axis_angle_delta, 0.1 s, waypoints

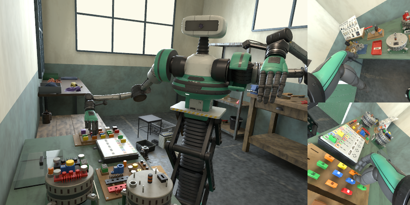R 266 -540 64, 5 6 -100, 58 81 8, 15, tips 15 31 125, 23 62 125, 7 61 125, -10 41 66, -22 39 59. L 379 330 440, 0 0 -100, -100 0 0, 96, tips 15 12 123, 21 -106 124, 4 -106 125, -13 -107 122, -28 -104 102. Base. Camera 1162 345 554, -86 -46 -22, -49 87 6

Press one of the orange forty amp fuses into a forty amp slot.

right position: 0.0 0.0 0.0; rotation: 0.17 -0.93 -0.33 0.2; gripper: 1.6; thumb: 0.0 0.0 0.0; index: 0.0 0.0 0.0; middle: 0.0 0.0 0.0; ring: 0.0 -0.1 0.1; little: 0.1 -0.1 0.0
left position: 0.1 -0.1 0.0; rotation: 0.03 0.94 -0.34 0.2
base: 0.0 0.0 0.0
